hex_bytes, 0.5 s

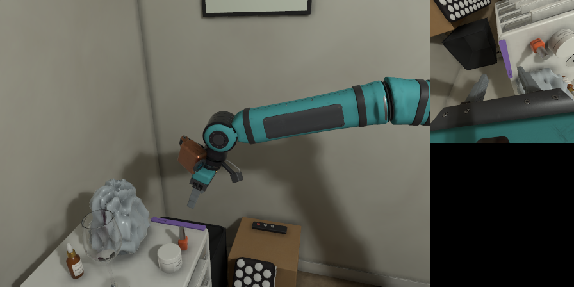R -76 530 772, -36 93 12, -31 0 -95, 64. Camera 632, -2 43 90, 100 4 0

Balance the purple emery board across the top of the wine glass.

7F981E8288008008006B0
